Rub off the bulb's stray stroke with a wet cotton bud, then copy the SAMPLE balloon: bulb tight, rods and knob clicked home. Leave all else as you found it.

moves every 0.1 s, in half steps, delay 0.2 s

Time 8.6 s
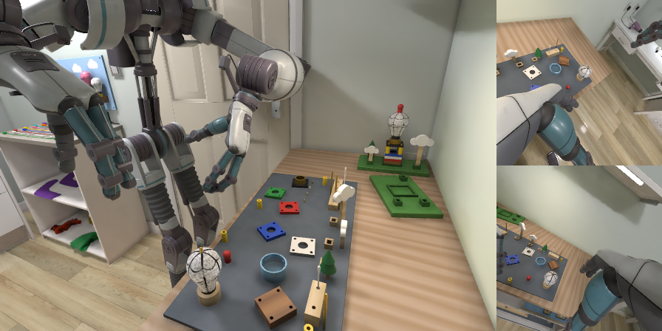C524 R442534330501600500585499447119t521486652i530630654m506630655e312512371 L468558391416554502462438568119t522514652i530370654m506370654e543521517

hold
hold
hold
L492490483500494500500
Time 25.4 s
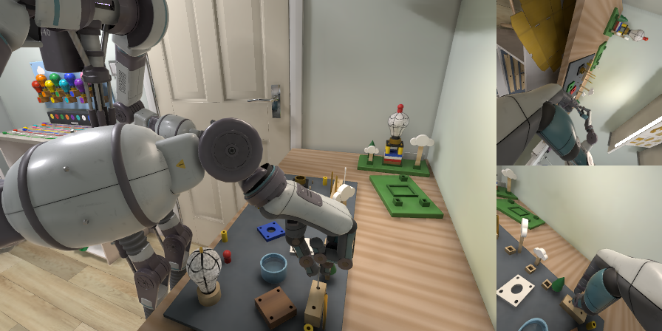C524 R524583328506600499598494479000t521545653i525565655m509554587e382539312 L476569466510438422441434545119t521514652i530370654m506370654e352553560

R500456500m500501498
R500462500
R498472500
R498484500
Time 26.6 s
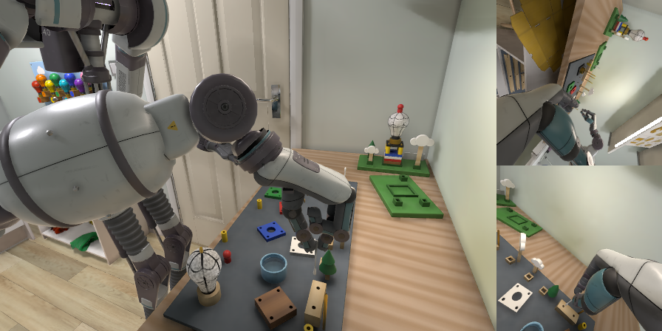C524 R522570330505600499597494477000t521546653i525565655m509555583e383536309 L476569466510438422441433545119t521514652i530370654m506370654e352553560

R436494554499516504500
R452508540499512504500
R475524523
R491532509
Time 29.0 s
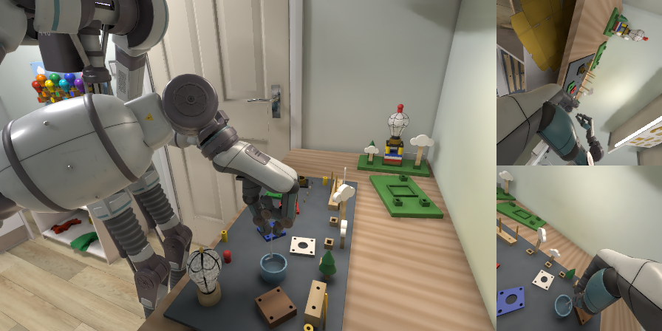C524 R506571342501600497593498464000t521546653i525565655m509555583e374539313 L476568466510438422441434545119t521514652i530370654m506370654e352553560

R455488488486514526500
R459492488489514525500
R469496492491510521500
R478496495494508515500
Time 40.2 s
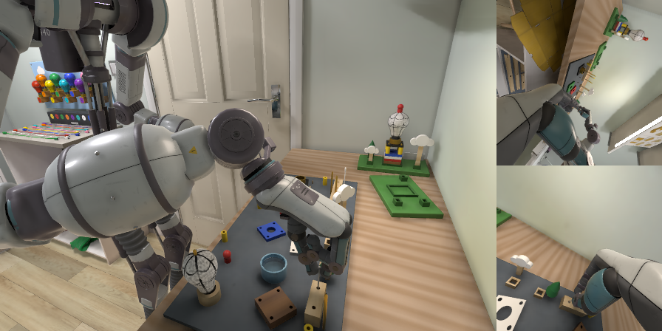C524 R524583327507600495585492447000t522546653i525566655m509555583e385546319 L476569466510438422441434545119t521514652i530370654m506370654e352552560

Rt500495500i499510500m500500504
Rt500495500i498512501
Rt500493500i499510499m500500504
Rm500500505
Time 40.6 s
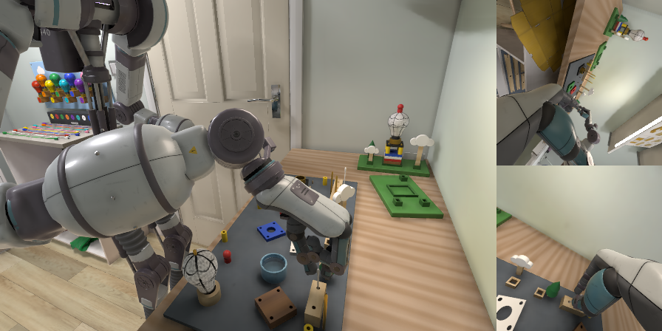C524 R524583327507600495585492447000t522542653i525569656m509554586e385546319 L476569466510438422441434545119t521514652i530370654m506370654e352552560

Rt500497500
Rt500500501i499502500
Rt500501500m500500502
hold
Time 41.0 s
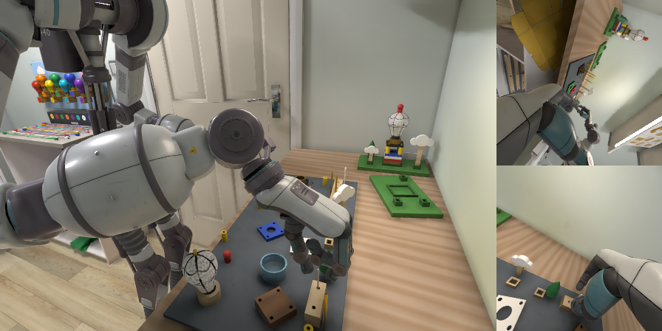C524 R524583327507600495585492447009t521537653i524577655m509554591e385546319 L476569466510438422441434545119t521514652i530370654m506370654e352552560

hold
hold
hold
hold
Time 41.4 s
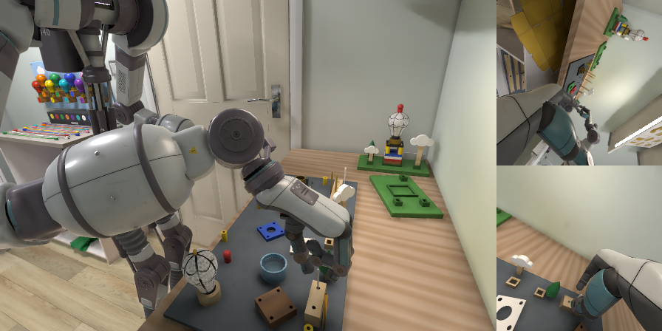C524 R524583327507600495585492447008t521538653i523578655m509554593e385546319 L476569466510438422441434545119t521514652i530370654m506370654e352552560

hold
hold
R500492500
R500476500
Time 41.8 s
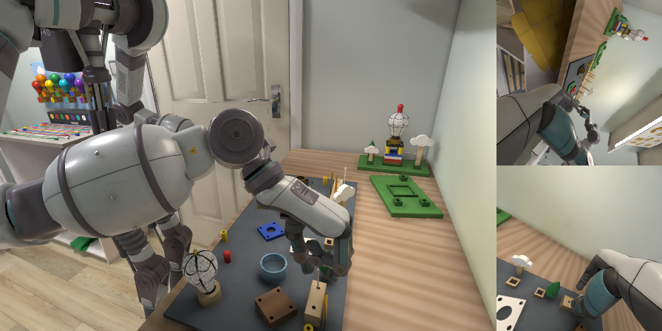C524 R524583327507600495585492447008t521538653i523578655m509554593e385546319 L476569466510438422441434545119t521514652i530370654m506370654e352552560

R500466498
R500470498
R500480500
hold
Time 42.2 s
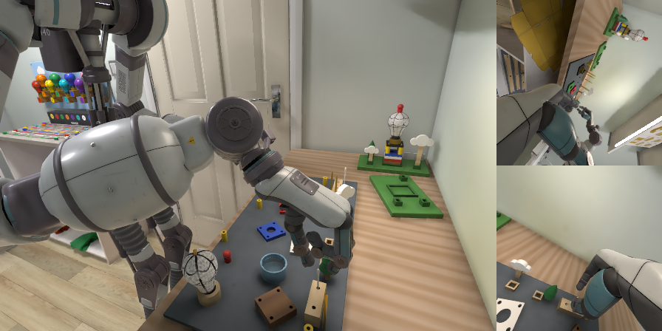C524 R524579327507600495585492447008t521538653i523578655m509554593e386545318 L476568466510438422441434546119t521514652i530370654m506370654e352552560

hold
hold
hold
Rt500499501i500503501
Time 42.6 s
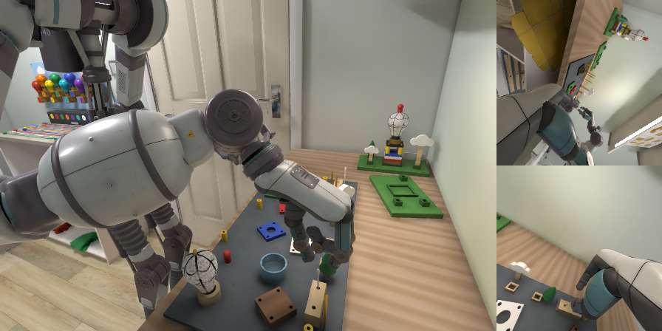C524 R524577327507600495585492447008t521538653i523578655m509554593e387545318 L476569466510438422441434545119t521514652i530370654m506370654e352552560

Rt499488503i500515503m499501514
Rt499470503i502532502m498512538
Rt500459500i504542499m497547556
Rt501463496i506533496m498571544
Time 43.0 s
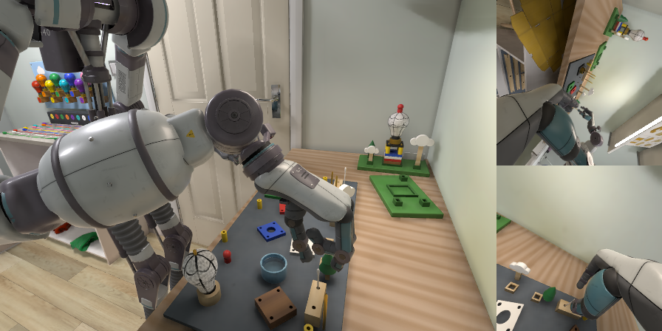C524 R524577327507600495585492447019t521531655i523588657m508554602e387545318 L476569466510438422441434545119t521514652i530370654m506370654e352552560

Rt501476495i505520496m499562521
Rm500531503
Rt500495499m500511499
hold
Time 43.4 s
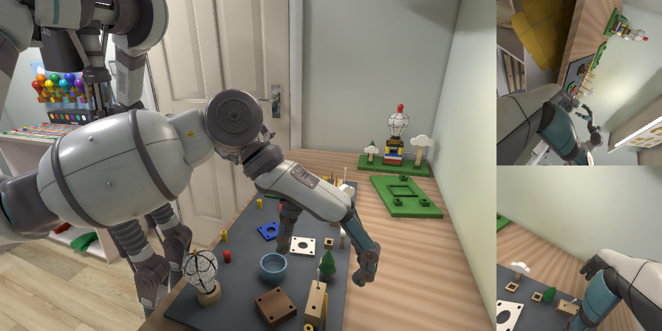C524 R524577327507600495585492447116t521489652i529628654m506624655e387545318 L476569466510438422441434545119t521514652i530370654m506370654e352552560

hold
Rm500501500
Rt500501500i500496501m500498500
R492494497502508500500t500504501i500492501m500495500
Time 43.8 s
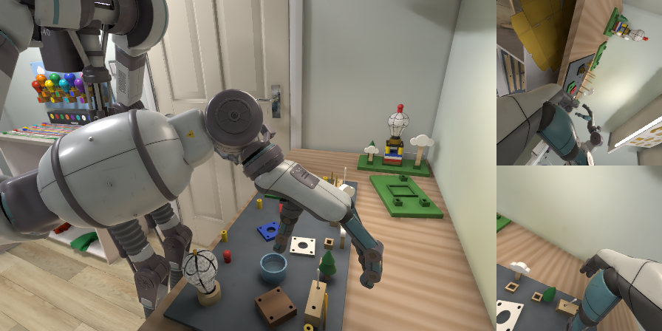C524 R524577327507600495585492447119t521486652i530629654m506630654e387545318 L476569466510438422441434545119t521514652i530370654m506370654e352552560

R480488495502518500500t500507501i500489501m500491500
R471486494502528500500t500510501i500489500m500490500
R465488491502534502500t500511501i500490500m500489501
R463490491503536505500t500511500i500490500m500489500e500512512
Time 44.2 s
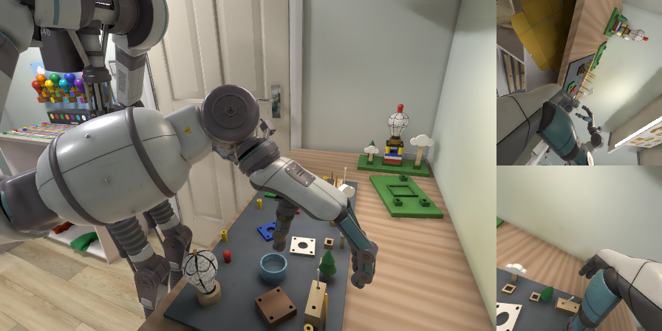C524 R522575327507600496580492440108t521492653i530619655m506623654e386545318 L476569466510438422441434545119t521514652i530370654m506370654e352552560

R463496491503536505500t500510500i500490500m500489500
R463500491501536504500t500511500i500489500m500489500
R463504491502536502500t500511500i500495500m500489500
R463514491504536503500t500510500i500495500m500495500
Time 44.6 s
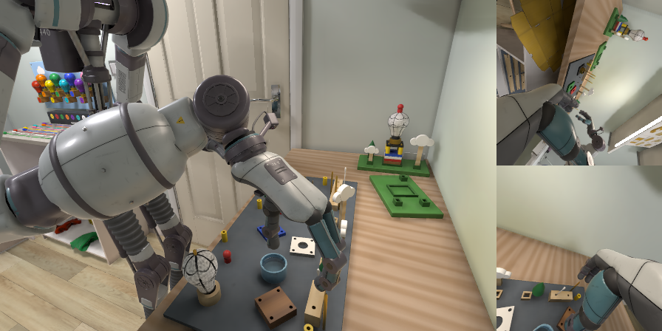C524 R514574325504600497562495422081t521505653i530606655m506609654e385548321 L476569466510438422441434545119t521514652i530370654m506370654e352552560

R463530491503536505500t500503500m500495500
R469544492501530504500t500503500
R477554493501522504500t500501500i500498500m500498500
R486552496500514502500t500499500i501500500e490512515
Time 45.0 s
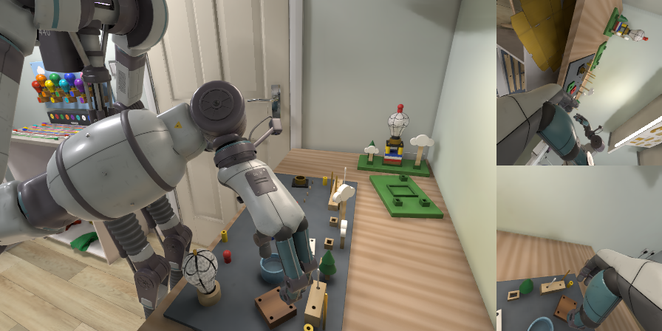C524 R506578323502600499540498409064t521515653i530600655m506600655e384553327 L476569466510438422441434545119t521514652i530370654m506370654e352552560

R494542499t500501500i500501500
R498524498i500501500
hold
hold
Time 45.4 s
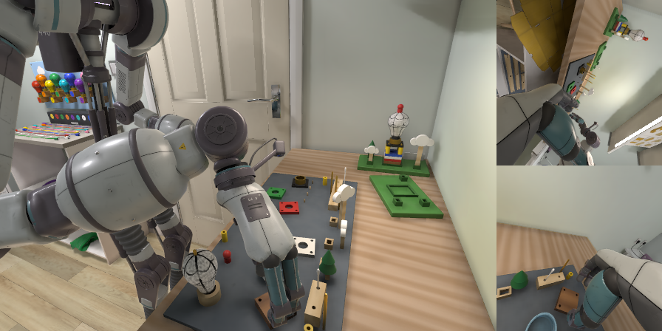C524 R503587322501600499533499406063t521516653i530599655m506599655e381556330 L476568466510438422441434545119t521514652i530370654m506370654e352552560

hold
hold
R500514502
R500528502502500500500
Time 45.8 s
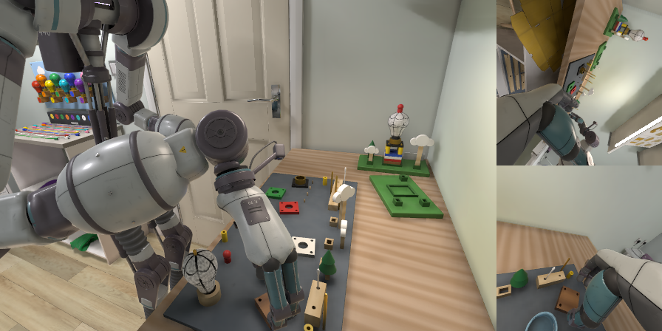C524 R503588322501600499533499406062t521516653i530599655m506599655e381556331 L476569466510438422441434545119t521514652i530370654m506370654e352552560

R500534502
R500530500
R500526500
R500520500
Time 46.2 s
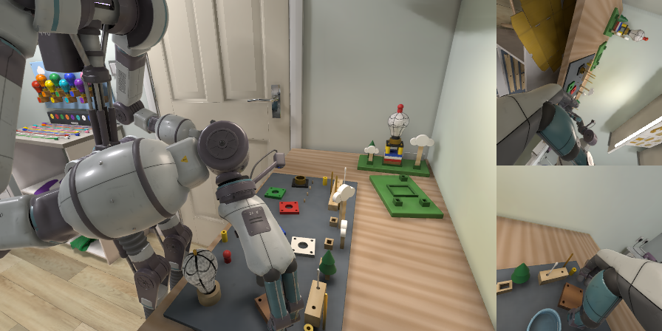C524 R503593322501600500533500406062t521516653i530599655m506599655e380557332 L476569466510438422441434545119t521514652i530370654m506370654e352552560

R500510500
hold
hold
Rt500502500i500498500m500498500
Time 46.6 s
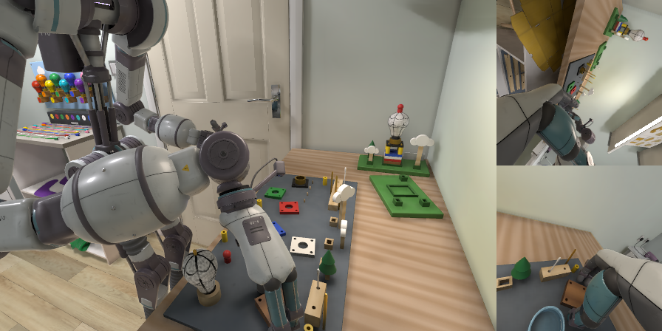C524 R503596322501600500533499406062t521516653i530599655m506599655e379558333 L476569466510438422441434545119t521514652i530370654m506370654e352552560

Rt500505500i500495500m500495500
Ri500495500m500495500
Rt500504500i500495500m500495500
Rt500504500i500495500m500495500
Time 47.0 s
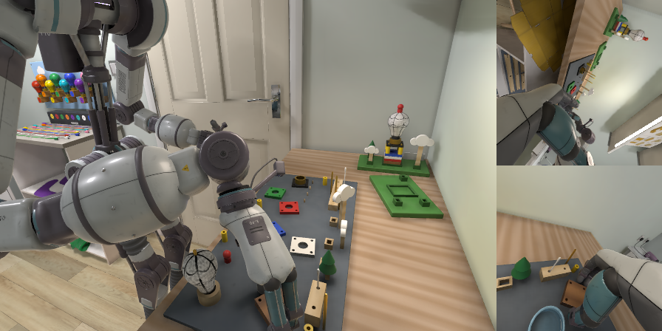C524 R503596322501600500533499406056t522519653i530596655m506596655e379558333 L476569466510438422441434545119t521514652i530370654m506370654e352552560

Rt500499500i500495500m500499500
Ri500495500
Rt500501500i500499500m500499500
Rt500507499i500498499m500498499
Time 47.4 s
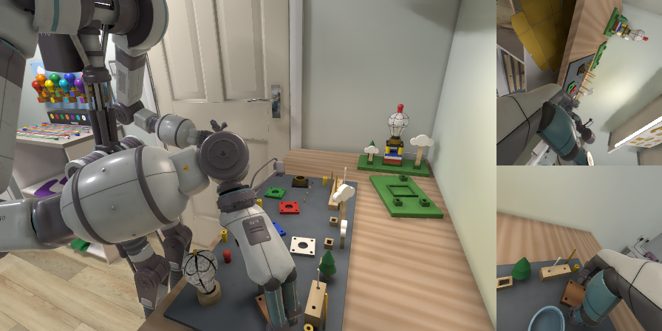C524 R503596322501600500533499406051t522520654i530591655m506593655e379558333 L476569466510438422441434545119t521514652i530370654m506370654e352552560

Rt501512498i500496499m500496499
Rt501513498i500493499m500496499
hold
Ri500492499m500495499
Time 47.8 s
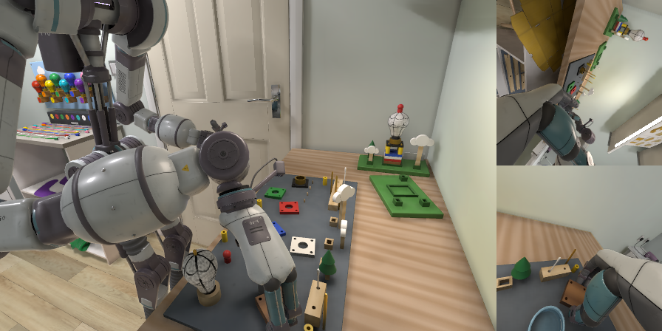C524 R503596322501600500533499406048t522523653i530590654m506592654e379558333 L476569466510438422441434545119t521514652i530370654m506370654e352552560

hold
hold
R502476502
R504448503e516490484
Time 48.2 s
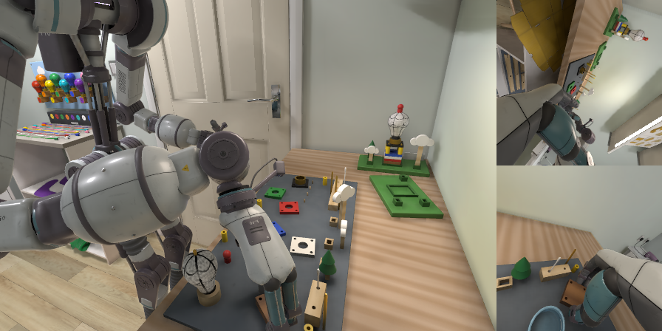C524 R503596322501600500533499406047t522523653i530590655m506592654e379558333 L476569466510438422441434545119t521514652i530370654m506370654e352552560

R513418510500498500500e531484480
R524408519500494502500
R540410534500488502500
R552428545500486502500
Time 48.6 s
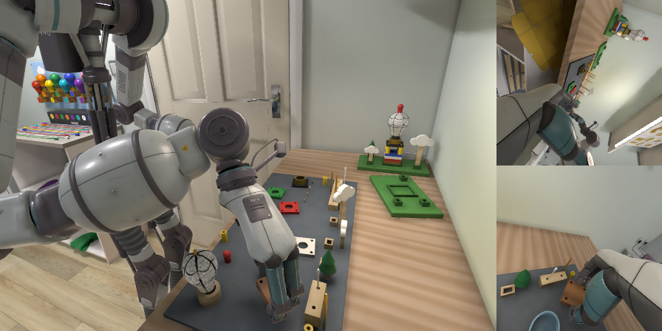C524 R505585324501600500534499406047t522523653i530590655m506592654e382557331 L476568466510438422441434545119t521514652i530370654m506370654e352552560

R567446558500482500500
R580460565500480500500
R583472570500478500500e586494520
R585474572500476500500e586492520
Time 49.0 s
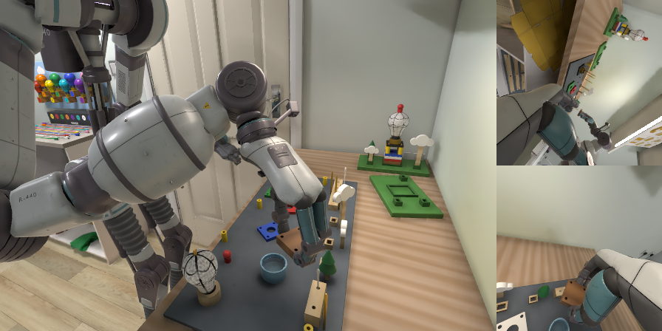C524 R517570334501600499544499410047t522523653i530590655m506592654e396555331 L476569466510438422441434546119t521514652i530370654m506370654e352552560

R585474572502476500500e583490525
R585476572502476500500e583490531
R587474572500478498500e580488533
R585484574500478498500e576488535
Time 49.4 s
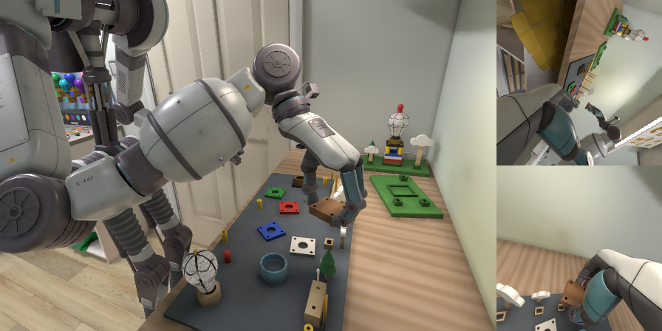C524 R535565349500600500558500419047t522523653i530590655m506592654e415554336 L476569466510438422441434546119t521514652i530370654m506370654e352552560

R585490574500476498500e572486536
R587492572500476498500e570484538
R587502572502476498500e567484541
R587508574502476498500e563486543
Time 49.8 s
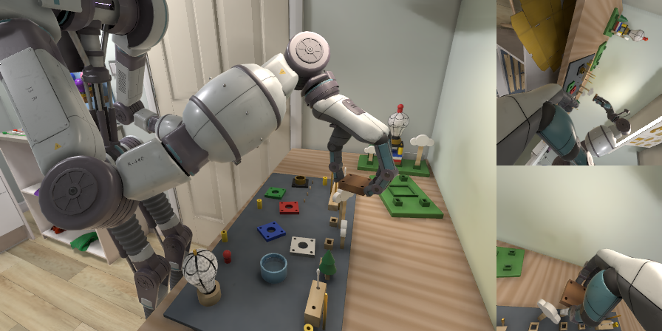C524 R553562364500600499571500430047t522523653i530590655m506592654e431551343 L476568466510438422441434546119t521514652i530370654m506370654e352553560

R585520572500478498500e557486544
R581534570500478498500
R580544567500478498500
R580546565503478496500
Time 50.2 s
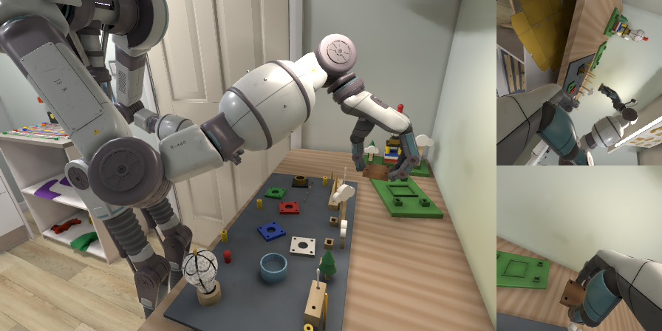C524 R571564379499600499582500442047t522523653i530590655m506592654e446547352 L476569466510438422441434546119t521514652i530370654m506370654e352553560

R582546568503478496500
R580546567500480498500t499512498
R580546567500480498500
R578548565500480498500
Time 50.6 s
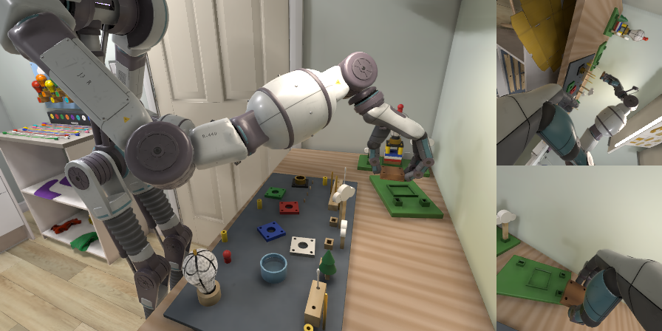C524 R588573393499600500590501456047t522523653i530590655m506592654e456544363 L476569466510438422441434545119t521514652i530370654m506370654e352552560

R567550556501482496500
R551552543501486496500e531478539
R527550522502492498500e515490522
R511540506
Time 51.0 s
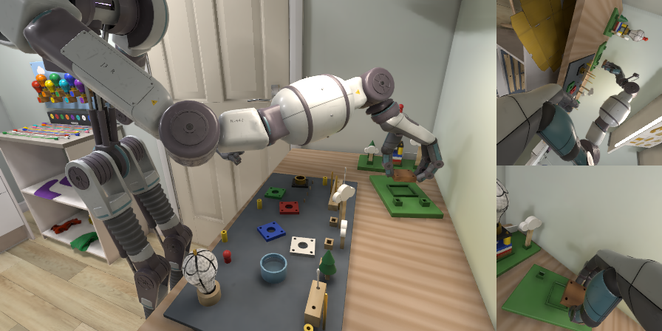C524 R603583406499600499595500469047t521523653i530590655m506592654e468537376 L476569466510438422441434546119t521514652i530370654m506370654e352552560

R500528500
hold
R498500498500500498500
Rt501511499
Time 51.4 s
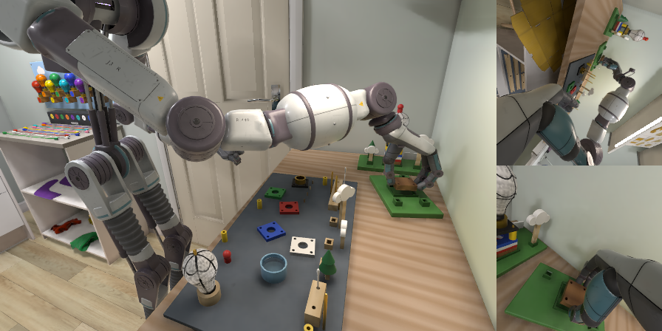C524 R605590408499600500596501471047t521523653i530590655m506592654e470536380 L476569466510438422441433545119t521514652i530370654m506370654e352552560

hold
hold
hold
R500502500
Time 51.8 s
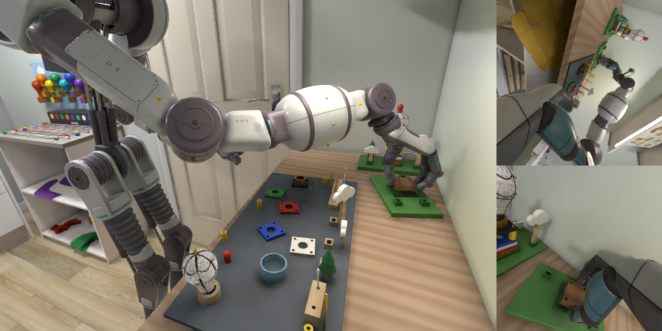C524 R605590407500600500596500471048t521522653i530590655m506592654e470537379 L476569466510438422441434545119t521514652i530370654m506370654e352552560

R500506502500496498500
R500510502502494498500
R500510502
R500508502502496498500
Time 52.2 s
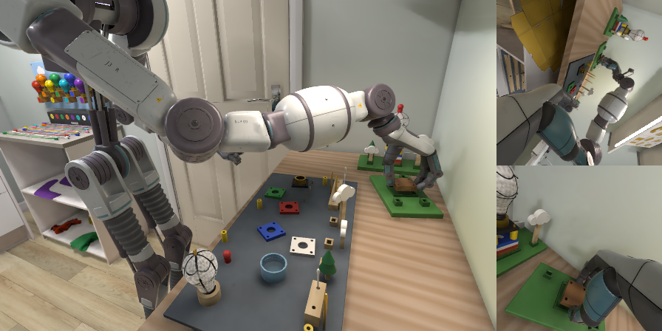C524 R605591408501600500596499473048t521522653i530590655m506592654e469537379 L476569466510438422441434546119t521514652i530370654m506370654e352552560

R500508502
R500512500
R500508500
R500508500
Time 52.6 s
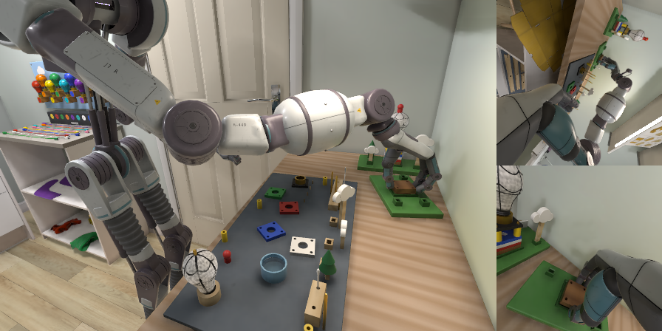C524 R605593408501600501597499475048t521522653i530590655m506592654e468538378 L476569466510438422441434545119t521514652i530370654m506370654e352552560

R500512500
R500512500
R500500500
hold
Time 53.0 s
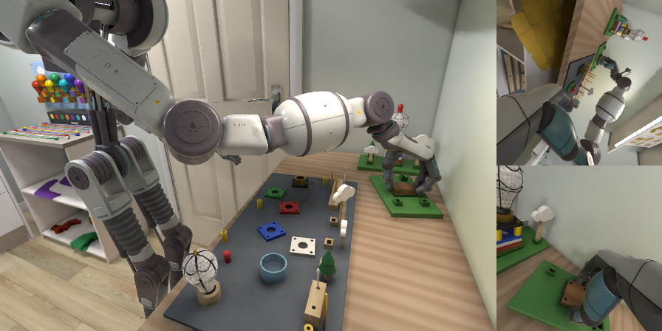C524 R605594408502600501597498475047t522522653i530589655m506591654e468538379 L476568466510438422441434546119t521514652i530370654m506370654e352552560

hold
hold
hold
hold
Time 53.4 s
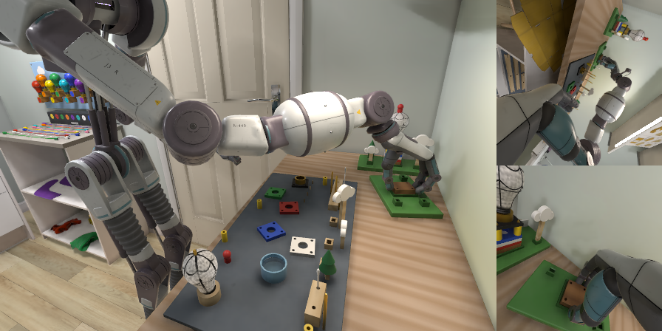C524 R605594408502600501597499475047t522522653i530589655m506591654e468538379 L476569466510438422441433545119t521514652i530370654m506370654e352552560

hold
R500502502
hold
R498504502
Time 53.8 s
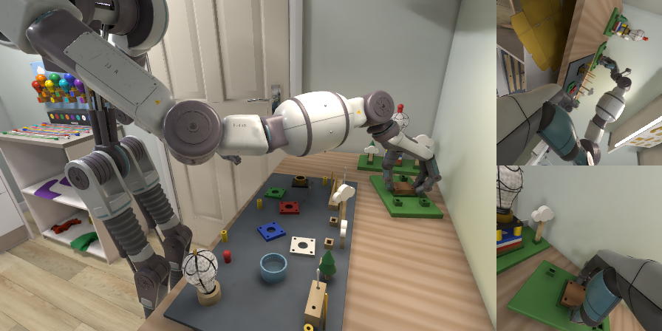C524 R605594408502600501597499475047t522522653i530589655m506591654e468538379 L476569466510438422441434545119t521514652i530370654m506370654e352552560

R498508502
R500500500
hold
hold
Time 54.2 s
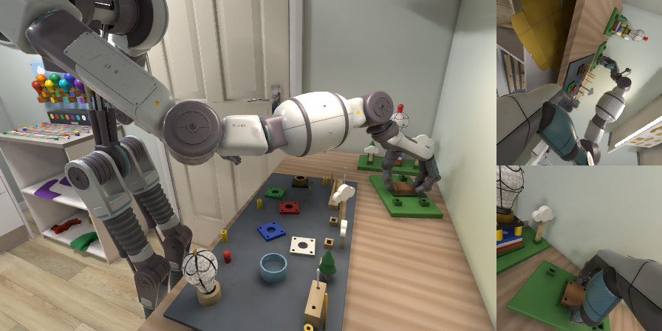C524 R605594408502600501597498475048t522522653i530589655m506591654e468538379 L476568466510438422441434545119t521514652i530370654m506370654e352552560

Rt501513498
hold
hold
Rt501511499m500497500
